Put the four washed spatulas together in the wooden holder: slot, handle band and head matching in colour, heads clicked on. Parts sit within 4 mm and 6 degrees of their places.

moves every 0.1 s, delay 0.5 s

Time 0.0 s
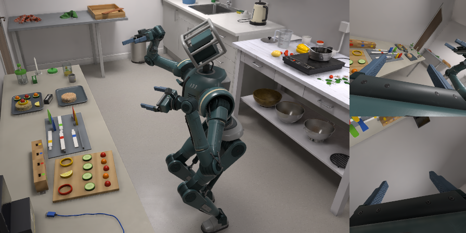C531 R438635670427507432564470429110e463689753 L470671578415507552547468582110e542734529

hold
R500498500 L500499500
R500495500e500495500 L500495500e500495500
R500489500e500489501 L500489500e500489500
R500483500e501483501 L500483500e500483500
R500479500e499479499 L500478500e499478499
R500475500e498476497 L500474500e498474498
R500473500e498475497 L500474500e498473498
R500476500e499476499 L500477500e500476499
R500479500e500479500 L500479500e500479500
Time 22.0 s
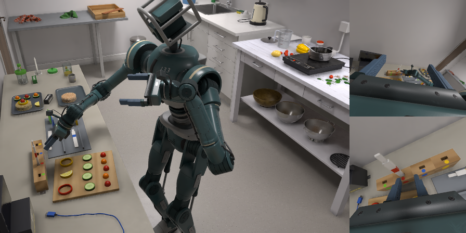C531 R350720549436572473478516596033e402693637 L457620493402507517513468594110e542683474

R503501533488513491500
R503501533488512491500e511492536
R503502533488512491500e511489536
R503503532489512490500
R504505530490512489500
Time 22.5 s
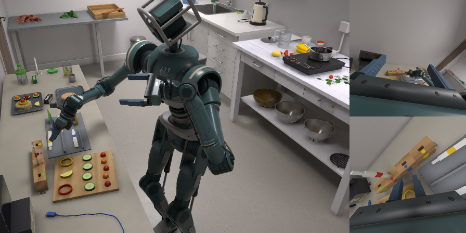C531 R352721566446579471504536593026e406693651 L457620493402507517513468594110e542683474

R504506527491511488500
R503508524492510486500
R503510523493509485500
R504511521493509484500
R504511519494509484500
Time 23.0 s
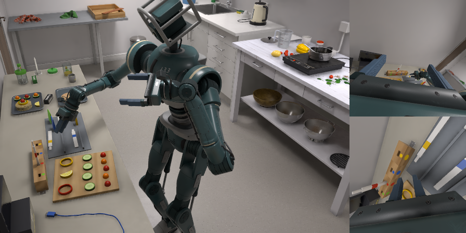C531 R354722583453581465531552579026e412688669 L457620493402507517513468594110e542683474

R504510517494508484500
R505511516494507483500
R505511516495507483500
R504511515495507483500
R504511513495507483500
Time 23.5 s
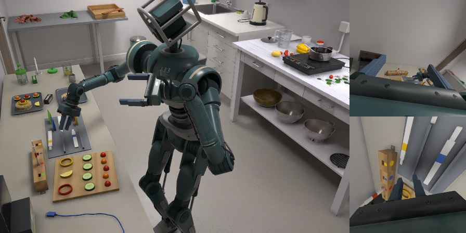C531 R355727594470587460558550565026e417685677 L457620493402507517513468594110e542683474

R505512513495507482500
R505511513495506482500
R504511512495506483500
R504511511496506483500
R504511511496505482500
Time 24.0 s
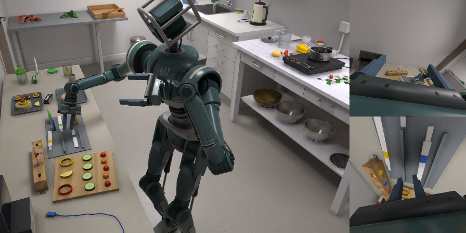C531 R358732602491588454578535551026e419685678 L457620493402507517513468594110e542683474

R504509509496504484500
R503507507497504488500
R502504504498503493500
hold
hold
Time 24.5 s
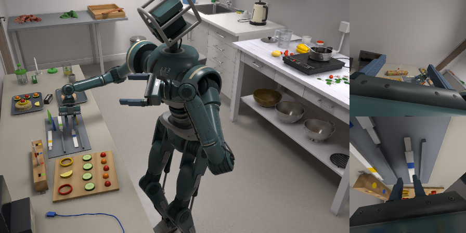C531 R360738608514583446591511540026e418687675 L457620493402507517513468594110e542683474

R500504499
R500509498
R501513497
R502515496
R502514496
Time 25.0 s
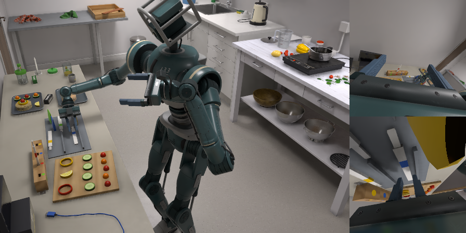C531 R361740610521579442593501536026e417688673 L457620493402507517513468594110e542683474

R501509497
R500505498
hold
hold
R500500501500499500474
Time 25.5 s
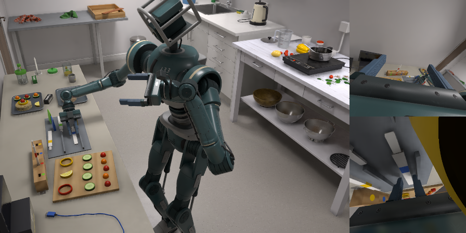C531 R361746609521579442593501536026e418691671 L457620493402507517513468594110e542683474

hold
hold
hold
hold
hold
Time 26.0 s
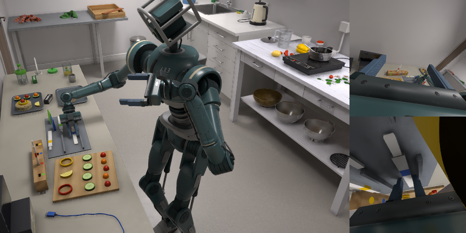C531 R361748608521579442593502537026e417692670 L457620493402507517513468594110e542683474

R500494500
R500487499
R499478498501500502500
R498474495501500505500
R494476490501499511500
R493484485501498516500
R491487482501498519500
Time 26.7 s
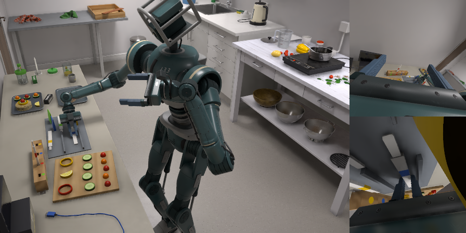C531 R361746608522579442593502537017e417691671 L457620493402507517513468594110e542683474

R491488481502498519500
R490487481502497520500
R490487481502496520500
R491487482503496519500
R491487481504495518500
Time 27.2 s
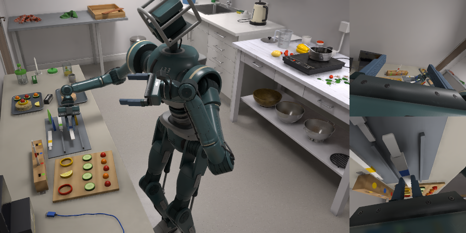C531 R359735603508583444591517539017e418688675 L457620493402507517513468594110e542683474

R491488481506493518500
R491489481507491517500
R492490482507490515500
R492491482508490514500
R492491482509489514500
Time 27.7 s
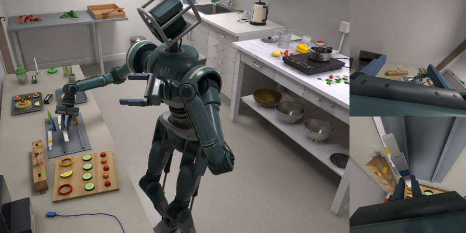C531 R354729594482584448577545546017e417687675 L457620493402507517513468594110e542683474

R493492483509488513500
R493493484510488512500
R493493484511488511500
R493493485511488510500
R494494485511488510500
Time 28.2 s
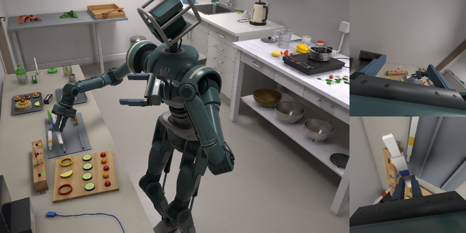C531 R350723584466583455553556564017e412688668 L457620493402507516513468594110e542683474

R494495485512487509500
R494494485512487509500
R494494485511487509500
R495495485511487509500
R495495484512486509500
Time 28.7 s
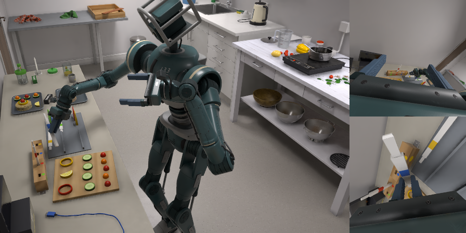C531 R346719576457582463525550583017e405687660 L457620493402507516513468594110e542683474

R495495485512486508500
R496495485512486508500
R496496485512487507500
R496496485512486507500
R497496485511486506500
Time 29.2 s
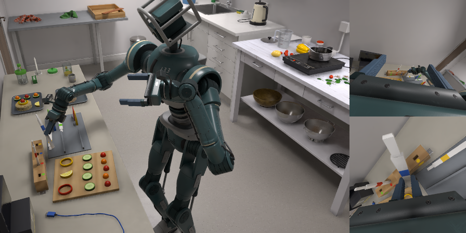C531 R343717568451582470497533594017e400686650 L457620493402507516513468594110e542683474

R498497489509489505500
R499498492507492504500
hold
hold
R500500500
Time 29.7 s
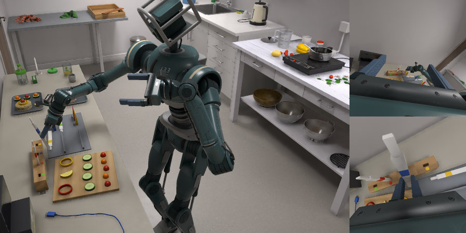C531 R341714560447581475469509595017e396684642 L457620493402507516513468594110e542683474

hold
hold
R497500499499500503500
R494501497497500506500
R491501496495500511500
R489500495493500514500
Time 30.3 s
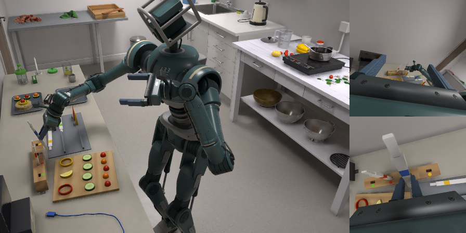C531 R340714557446581477461500592017e395683639 L457620493402507517513468594110e542683474

R490501495493500514500
R492503496494500512500e505505506
R495506497496500507500
R498509499498500503500
R500511500
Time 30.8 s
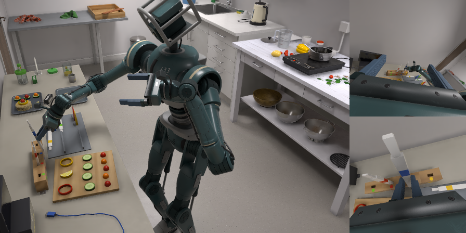C531 R337714555435571472461500592017e397685641 L457620493402507517513468594110e542683474

R500512500
R500516500
R501521499500500500500
R501522499
R501520499
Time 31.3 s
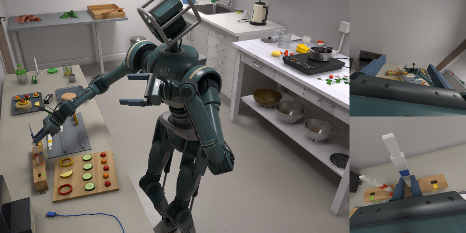C531 R334717554427561468461501592017e399688643 L457620493402507517513468594110e542683474

R501516500
R501511500
hold
hold
hold
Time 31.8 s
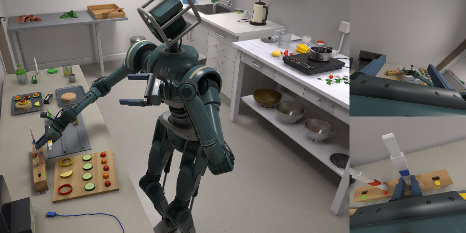C531 R334727554427561469461500592017e401691642 L457620493402507517513468594110e542683474

R501501499500500499517
hold
hold
hold
hold
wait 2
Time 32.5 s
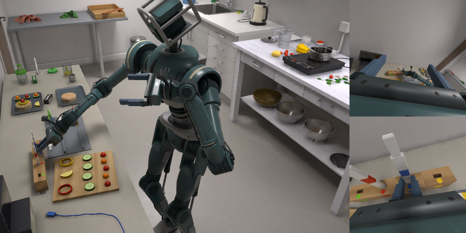C531 R334730554427560469461500592017e402692641 L457620493402507517513468594110e542683474

R499499501
R501498502
R506495503
R510494506501499500500
R513493509503497499500
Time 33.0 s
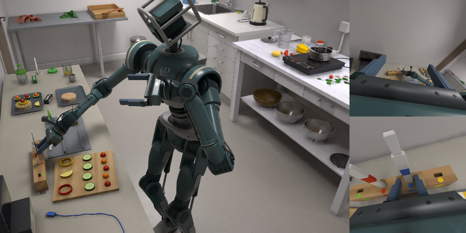C531 R335730554427561469461501592034e402692641 L457620493402507517513468594110e542683474

R512496512505494498500
R508501513509491496500
R504505514512488495500
R502506514513487495500
R502506515513487495500e491481511
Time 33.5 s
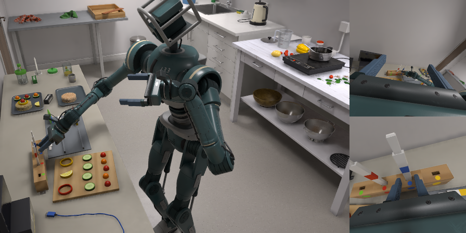C531 R338728556428562468459499591034e402691645 L457620493402507517513468594110e542683474

R503506516513487496500
R503504517513487496496
R505504517513487497500
R504502518514486498500
R504502518514486498500
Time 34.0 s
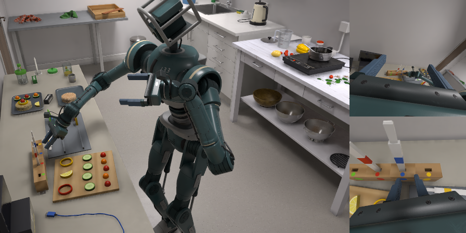C531 R341730564440573468441486580034e399683652 L457620493402507517513468594110e542683474

R504501518514487499500
R505501519514487499500
R504501519514487499500
R502501517513487499500
R500502516513487498500
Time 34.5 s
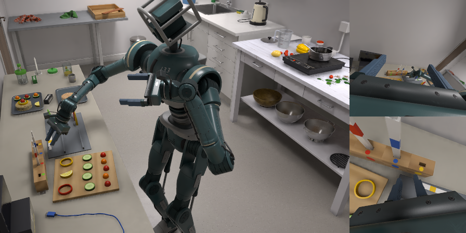C531 R343731573450583474423472558030e396676657 L457620493402507517513468594110e542683474

R499504515514487496500
R497504513514487495500
R496505512514488494500
R494505511514489494500
R493506510514489493500
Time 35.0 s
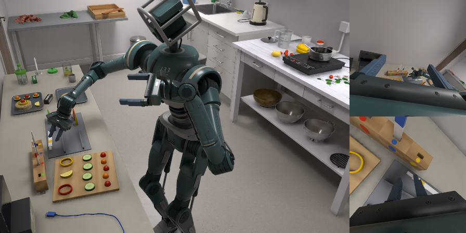C531 R345732582457589485412463530030e395671660 L457620493402507517513468594110e542683474

R491506509514489493500
R491506508514489492500
R490506508514490492500
R489507507514490492500
R488507506514490491500
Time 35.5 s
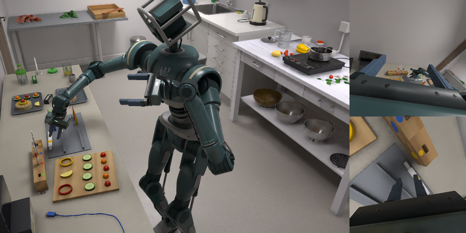C531 R342735588469595500405469501030e392670655 L457620493402507517513468594110e542683474

R487506506514491491500
R489505505512492492500
R492504503509494494500
R495503502506496497500
hold
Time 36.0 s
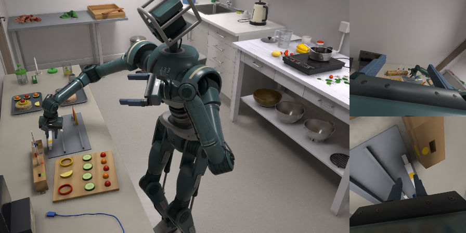C531 R337739592482596519404486476030e389671642 L457620493402507516513468594110e542683474

R500500500500500500500
hold
hold
R499505502
R499509503
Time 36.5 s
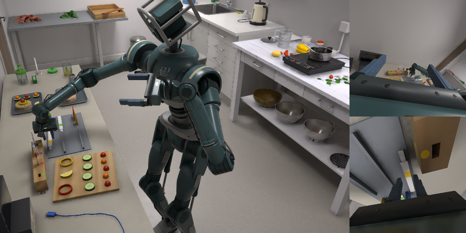C531 R333740594488594532406499466030e388671631 L457620493402507516513468594110e542683474

R499514504
R499516504500501500500
R499514504
R499510503
hold
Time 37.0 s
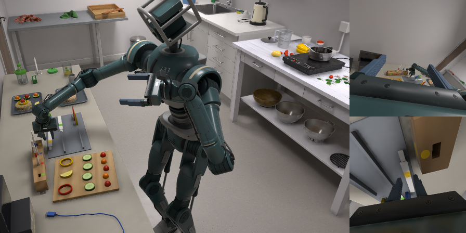C531 R333742594488594531406499467030e388672631 L457620493402507517513468594110e542683474

hold
hold
R500500500500500500470
hold
hold
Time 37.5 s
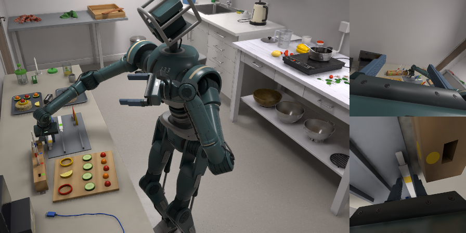C531 R332748596489594531405499468030e389674630 L457620493402507517513468594110e542683474

hold
hold
hold
hold
hold
R500495500
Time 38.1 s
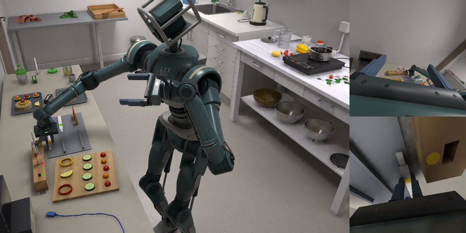C531 R332748596489594531405499468017e389674630 L457620493402507517513468594110e542683474

R500488500
R499478499499500501500
R498470498497501502500
R495464495493504505500e495484519
R492461491490507508500e496483521
R490462490488508510500
R489461489487508511500
R490463490487508511500
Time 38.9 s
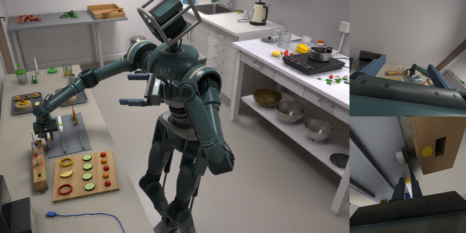C531 R332740596487595530405497468017e388671634 L457620493402507517513468594110e542683474

R491465489487509510500
R493469490487510509500
R494474490487511507500
R496479491487511506500
R497483491487512505500
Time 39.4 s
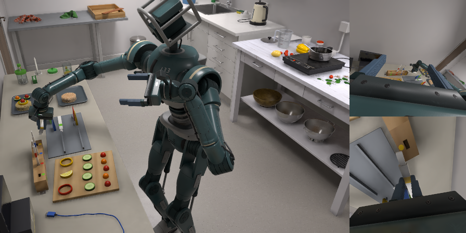C531 R327720591473596512405475484017e387664644 L457620493402507517513468594110e542683474

R499488492487513504500
R500492492487513503500
R501496493488513502500
R501498494488513501500
R503501493487514501500
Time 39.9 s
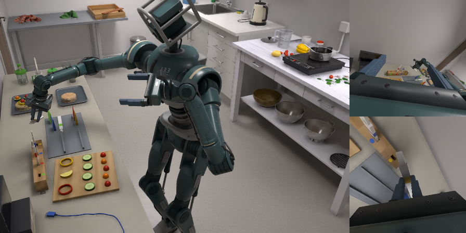C531 R325706586462592496408462510017e388662650 L457620493402507517513468594110e542683474

R503502493487514501500
R503503493487513500500
R502503494487513500500
R502503494487514501500e504503507
R502502494487514501500e503502506
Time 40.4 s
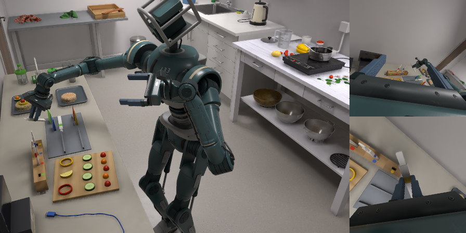C531 R325704582456589485416465541017e389663653 L457620493402507517513468594110e542683474

R501501493488513502500
R501502493488513502500
R500502493487514502500
R499502493487514502500
R499501493488514503500
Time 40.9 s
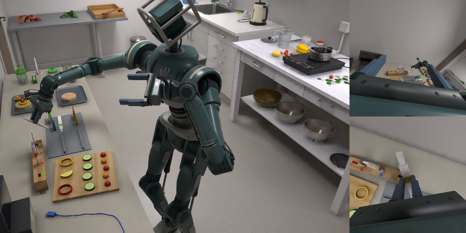C531 R326705579450583476430477567017e391666656 L457620493402507517513468594110e542683474

R498500493489513504500
R499500494491511503500
R498500496493508502500
R499500498496505501500
hold
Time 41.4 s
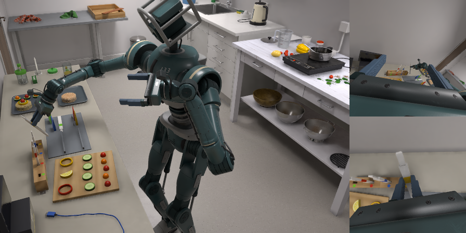C531 R326706575441575472450493586017e393669657 L457620493402507517513468594110e542683474

hold
hold
hold
R500500501
hold
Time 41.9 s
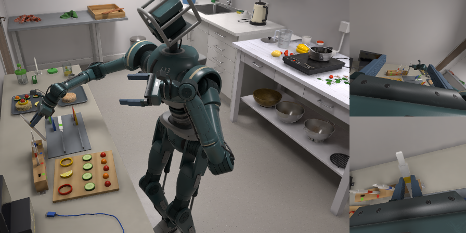C531 R326706573435570472461501592017e394672656 L457620493402507517513468594110e542683474

R500501501
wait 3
R500499500498500504500
R500498500497500508500
R500498500495500512500
R500497500493500515500
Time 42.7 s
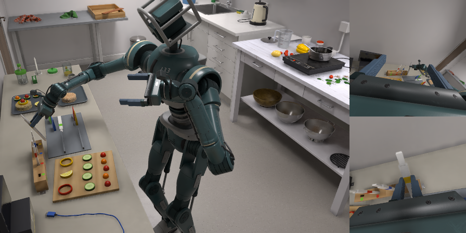C531 R326706573435570472461500592017e394672656 L457620493402507517513468594110e542683474

R501497500492500516500
R501497500492500517500
R501500500494500515500
R502503499495500513500e508510503
R501505499497500508500
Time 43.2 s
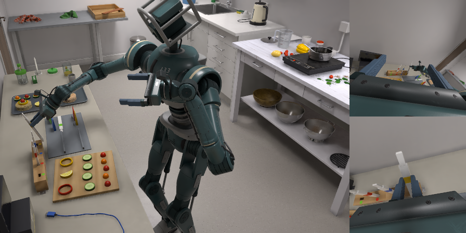C531 R325705573424557468461500592017e397674660 L457620493402507517513468594110e542683474

R500509500
R500510500
R500512500500500500500
R500516500
R500520500
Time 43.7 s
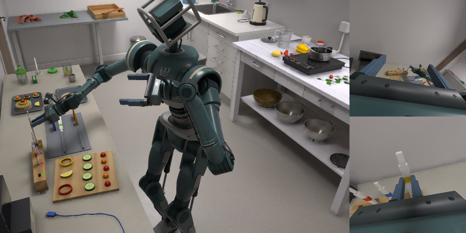C531 R326706573414534463461500592017e401679663 L457620493402507517513468594110e542683474

R500522500
R501521500
R500516500
R500510500
R500505500
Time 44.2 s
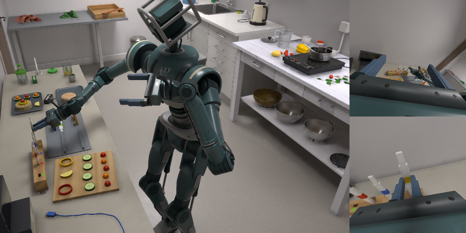C531 R326714573413534463461500592017e403683662 L457620493402507517513468594110e542683474

hold
hold
hold
R500501500500500500517
hold
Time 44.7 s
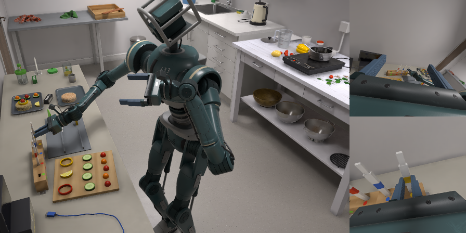C531 R326721573413534463461500592017e405687660 L457620493402507517513468594110e542683474

hold
hold
R501500500
R503499501
R508497504
R515493507
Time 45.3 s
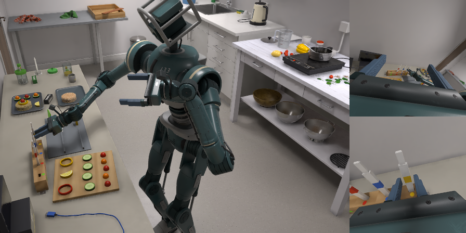C531 R326721573413534463461500592034e405687660 L457620493402507517513468594110e542683474

R520491509
R522488510
R521487510e502487516
R516489507e500488512
R510493504
